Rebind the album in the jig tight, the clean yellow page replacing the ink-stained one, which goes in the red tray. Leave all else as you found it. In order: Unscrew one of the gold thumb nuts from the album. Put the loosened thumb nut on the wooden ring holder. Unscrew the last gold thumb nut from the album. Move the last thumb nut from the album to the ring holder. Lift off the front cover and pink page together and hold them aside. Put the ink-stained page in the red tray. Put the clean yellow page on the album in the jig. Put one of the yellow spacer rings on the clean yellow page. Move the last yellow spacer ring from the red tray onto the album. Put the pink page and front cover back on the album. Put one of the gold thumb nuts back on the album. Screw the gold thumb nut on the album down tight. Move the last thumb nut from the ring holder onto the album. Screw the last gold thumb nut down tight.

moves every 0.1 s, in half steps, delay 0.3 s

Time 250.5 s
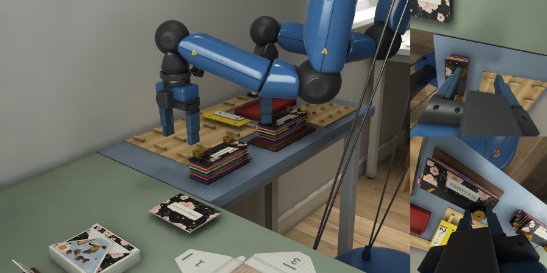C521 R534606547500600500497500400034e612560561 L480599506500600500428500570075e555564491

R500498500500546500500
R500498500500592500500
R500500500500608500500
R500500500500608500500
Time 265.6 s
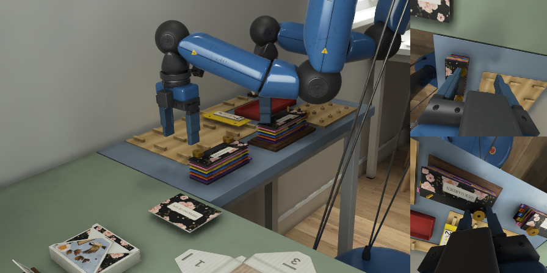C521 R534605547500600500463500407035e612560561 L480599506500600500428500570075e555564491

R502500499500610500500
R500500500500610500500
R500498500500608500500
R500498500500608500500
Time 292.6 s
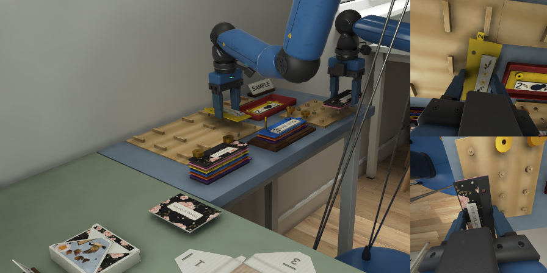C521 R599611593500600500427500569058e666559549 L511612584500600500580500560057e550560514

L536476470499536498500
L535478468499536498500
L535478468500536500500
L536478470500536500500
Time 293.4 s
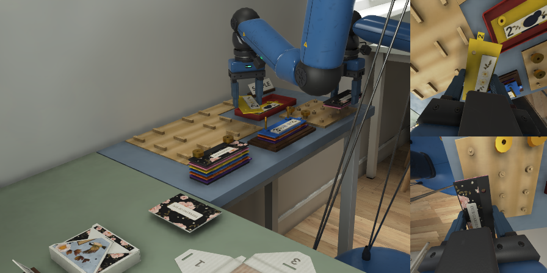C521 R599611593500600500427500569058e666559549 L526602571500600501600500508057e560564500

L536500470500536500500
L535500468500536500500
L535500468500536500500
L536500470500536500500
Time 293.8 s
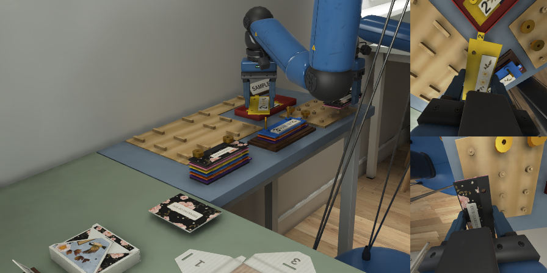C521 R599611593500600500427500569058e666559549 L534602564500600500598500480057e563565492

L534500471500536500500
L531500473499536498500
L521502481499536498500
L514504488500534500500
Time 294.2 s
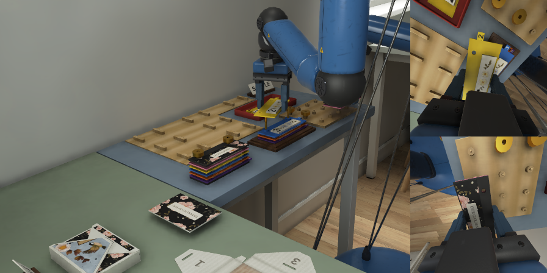C521 R599611593500600500427500569058e666559549 L542602557499600500588501453057e566564483

L507502496500520500500
L502500499500506500500
hold
hold
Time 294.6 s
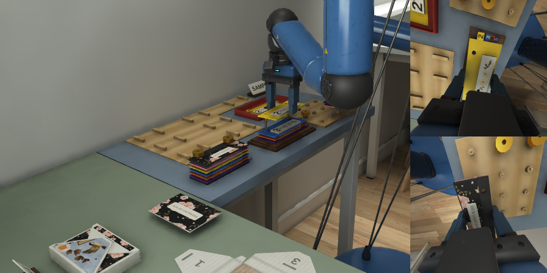C521 R599611593500600500427500569058e666559549 L547603553500600500573500432057e567564479

L500504500
L500510500
L500510500
L500508500
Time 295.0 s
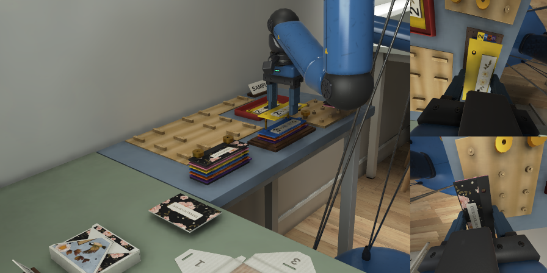C521 R599611593500600500427500569058e666559549 L547603554500600500573500431057e567564479

L500506500
hold
hold
hold
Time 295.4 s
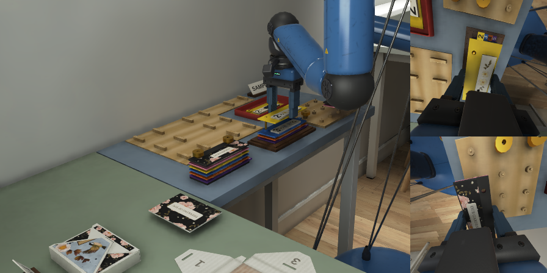C521 R599611593500600500427500569058e666559549 L547605554500600500573500431057e567564479

L500512500
L500524500
L500526500
L500524500
L500520500
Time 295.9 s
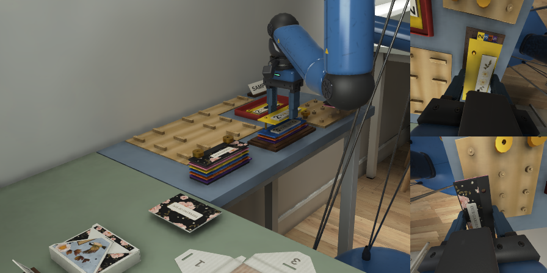C521 R599611593500600500427500569058e666559549 L547607554500600500573500431057e567564478

L500512500500500500511
L500506500
hold
hold
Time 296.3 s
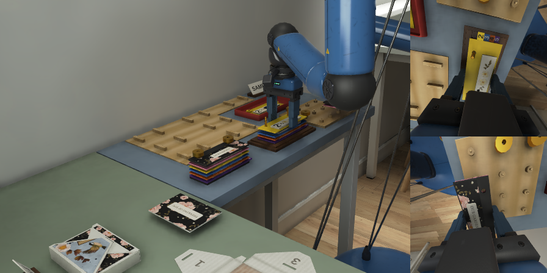C521 R599611593500600500427500569058e666559549 L546612554500600500573500431057e568564477

hold
hold
L500484500
L500470500500498500464
L499472505500486500500
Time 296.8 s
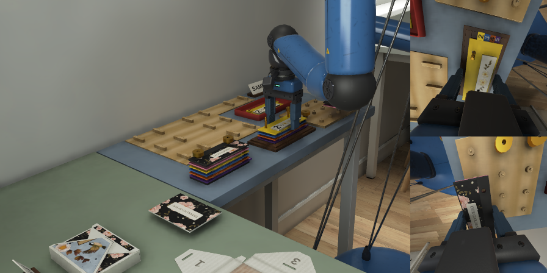C521 R599611593500600500427500569058e666559549 L546613554500600500573500431068e568564477

L495478515500470500500
L490480527500464500500
L485480539500464500500
L482480545500464500500
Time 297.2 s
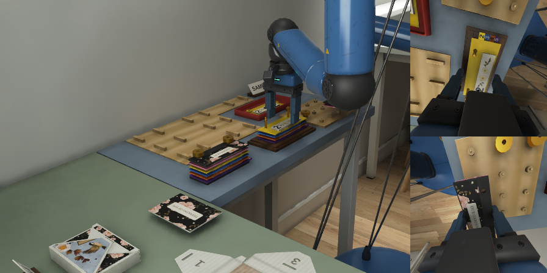C521 R599611593500600500427500569058e666559549 L546607554500600500578500437051e567564480

L481482548500462500500
L483488547500462500500
L482496549500464500500
L481506548500464500500
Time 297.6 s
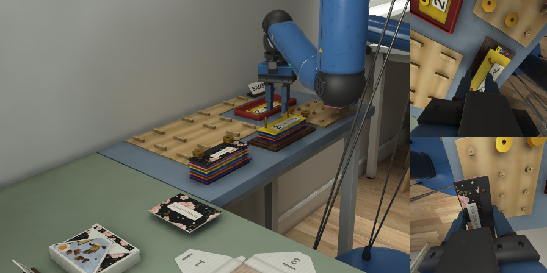C521 R599611593500600500427500569058e666559549 L543603563500600500592500462032e564565491

L481512548500464500500
L481516548500464500500
L481516548500464500500
L482514549501464502500
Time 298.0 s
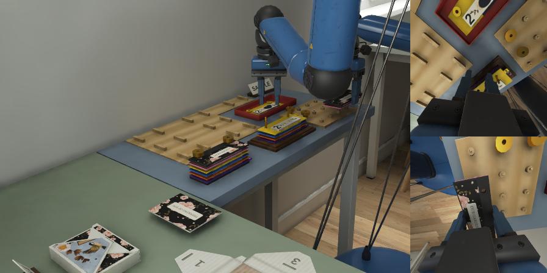C521 R599611593500600500427500569058e666559549 L539603574500600500599500490032e561564501

L484514548501464502500
L483514547502464499500
L481514548502464499500
L481516548500464500500
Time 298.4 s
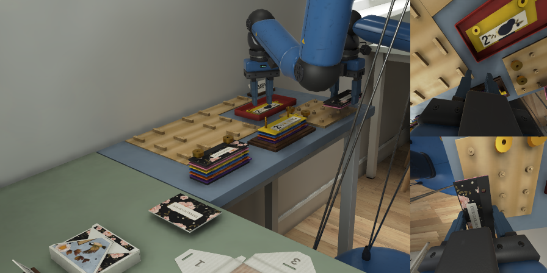C521 R599611593500600500427500569058e666559549 L535607585500600499598500518032e558562511

L481516548501464502500
L483514547501464502500
L485514541500464500500
L489514529500464500500
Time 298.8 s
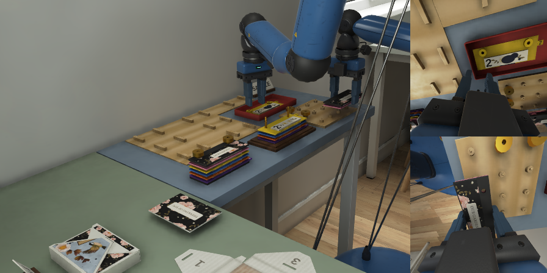C521 R599611593500600500427500569058e666559549 L530611595500600499589500545032e554558521

L494514517503466501500
L497508506503480501500
L498500501500494500500
hold
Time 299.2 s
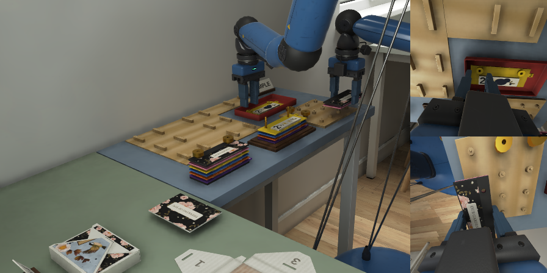C521 R599611593500600500427500569058e666559549 L527614603500600499573500568032e552555528

hold
L502510499500502500500
L502518499
L500520500500502500500
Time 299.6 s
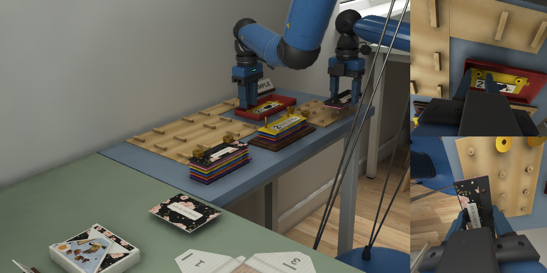C521 R599611593500600500427500569058e666559549 L527615604500600500569500572032e552555528

L500516500
L500510500
hold
hold
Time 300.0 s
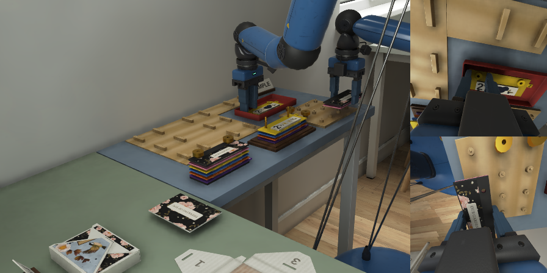C521 R599611593500600500427500569058e666559549 L527618604500600499570500571032e552555528

L500498500500500500481
hold
hold
hold
hold
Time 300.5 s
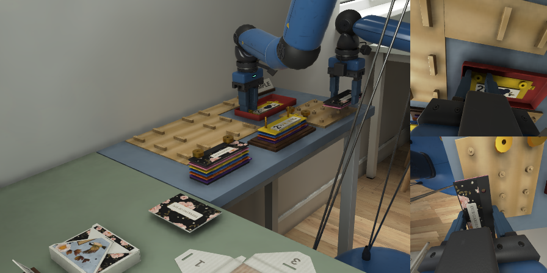C521 R599611593500600500427500569058e666559549 L527619604500600500570500571032e552555528

hold
L502486499
L501472497
L500468488
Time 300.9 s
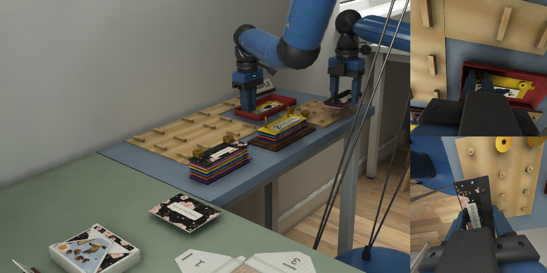C521 R599611593500600500427500569058e666559549 L527619604500600500570500571017e552555528

L503470473
L507474448
L508478426
L509478412500498500500
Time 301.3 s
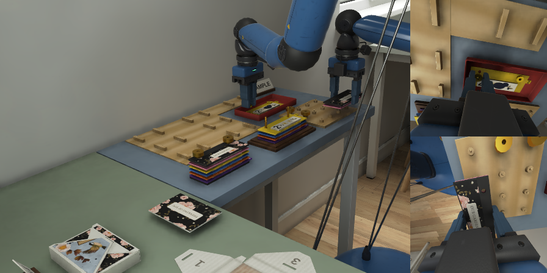C521 R599611593500600500427500569058e666559549 L528613601500600500570500571017e553556525

L510478406
L511478403
L511478403
L512478405
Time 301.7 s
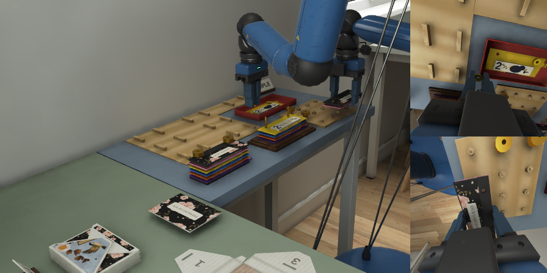C521 R599611593500600500427500569058e666559549 L530607583500600501570500572017e557562509

L510480406
L510488409
L510494418500498500500
L507498440
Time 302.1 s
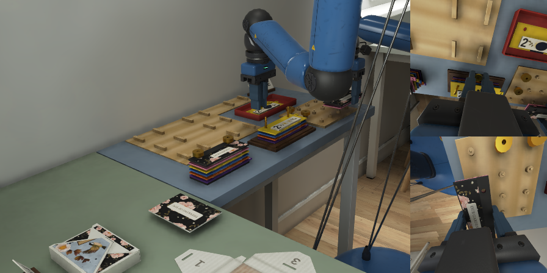C521 R599611593500600500427500569058e666559549 L532602562500600500570500572017e564565491

L503500466
L501502486
hold
hold
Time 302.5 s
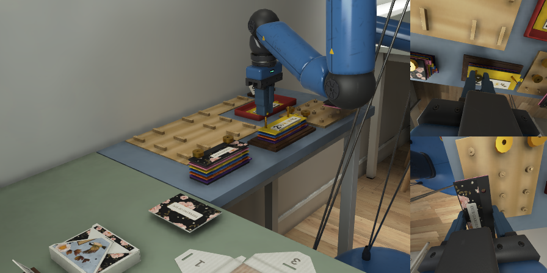C521 R599611593500600500427500569058e666559549 L534602548500600501569500572017e569564479

hold
L500504500
L500508500
L500510500
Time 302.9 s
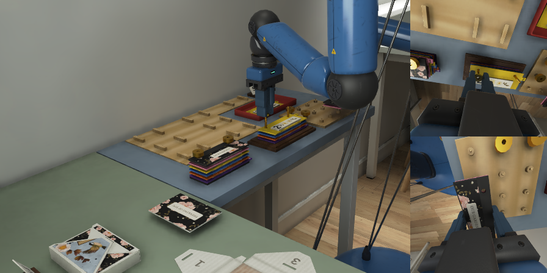C521 R599611593500600500427500569058e666559549 L534602548500600500569500572017e570564479

L500510500
hold
hold
hold
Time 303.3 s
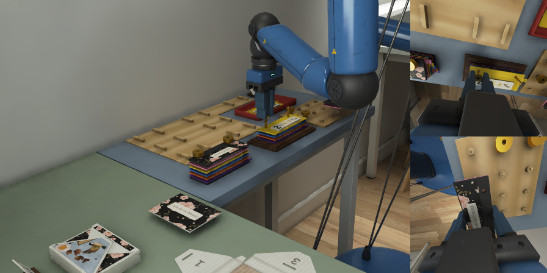C521 R599611593500600500427500569058e666559549 L534604548500600500569500572017e570564479

L500512500
L500522500
L500524500
L500522500
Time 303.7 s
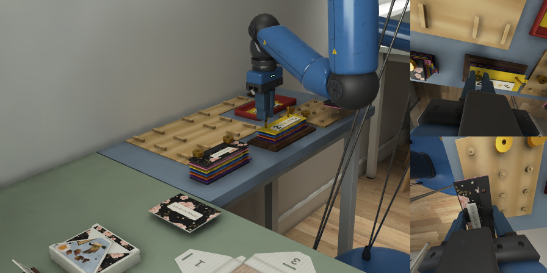C521 R599611593500600500427500569058e666559549 L534605548500600500569500572017e570564478

L502516499
L500512500500500500511
L500506500
hold
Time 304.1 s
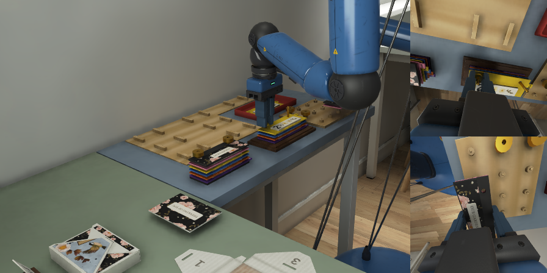C521 R599611593500600500427500569058e666559549 L534610548500600500569500572017e570564478

hold
hold
hold
L500480500
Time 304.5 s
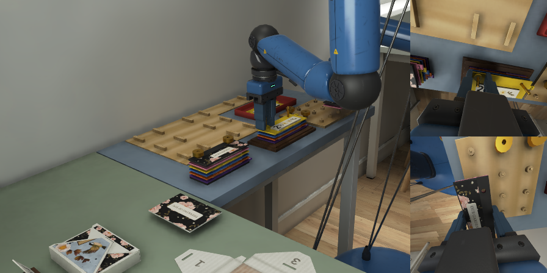C521 R599611593500600500427500569058e666559549 L534611548500600500569500572028e570564478

L501462502500500500504
L502460511
L503466526
L508480551
L512494572
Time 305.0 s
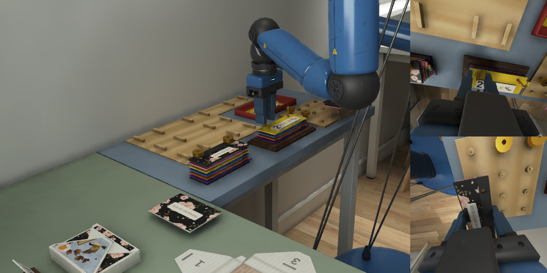C521 R599611593500600500427500569058e666559549 L534605549500600501569500572028e569564479

L514506584
L514514589
L514516591
L515514590500502500500
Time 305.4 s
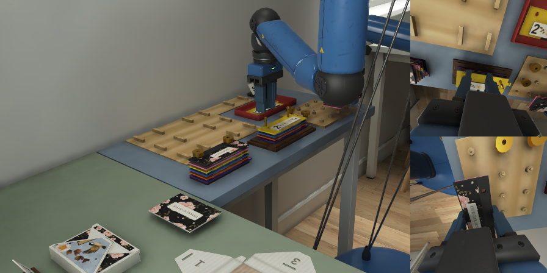C521 R599611593500600500427500569058e666559549 L536603563500600500569500572032e564565491

L515514590
L513514590
L513514590
L515516590
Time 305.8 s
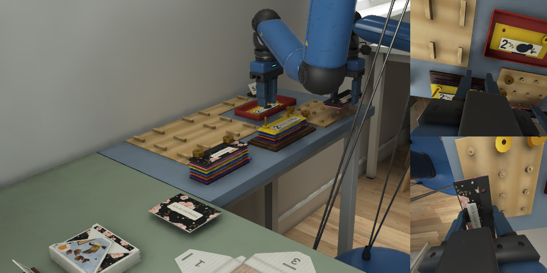C521 R599611593500600500427500569058e666559549 L540606584500600499570501572032e559562508

L515516590
L514514589
L512514585502502499500
L513514578
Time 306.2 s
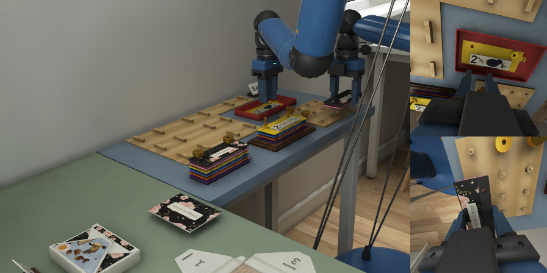C521 R599611593500600500427500569058e666559549 L543610604500600499570501572032e558557526

L510514557
L506514534
L502508515
hold
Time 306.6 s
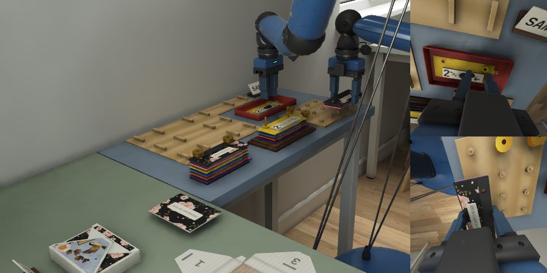C521 R599611593500600500427500569058e666559549 L545613621500600499570500571032e557547542

hold
hold
L499510498
L499518498
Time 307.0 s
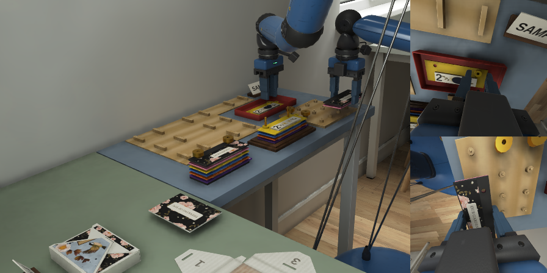C521 R599611593500600500427500569058e666559549 L546615622500600500570500571032e557546544

L500520500
L498516501
L500510500
hold
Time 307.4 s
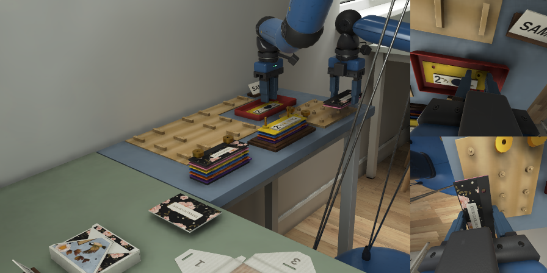C521 R599611593500600500427500569058e666559549 L545618622500600500570500571032e557545544

hold
L501500497500500500482
hold
hold
hold
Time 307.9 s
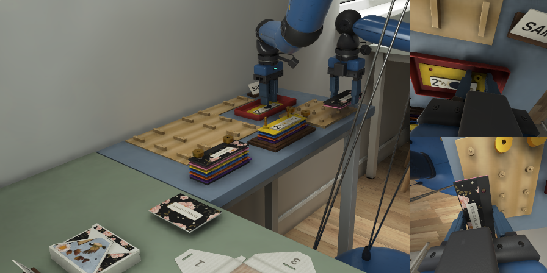C521 R599611593500600500427500569058e666559549 L545619623500600500570500571032e557545545

hold
hold
hold
L500498500500500500496
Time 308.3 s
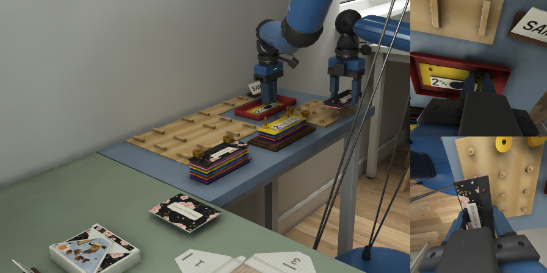C521 R599611593500600500427500569058e666559549 L545619622500600500570500571018e557545545

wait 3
L500488500
L499478498
L500474488
L503474473
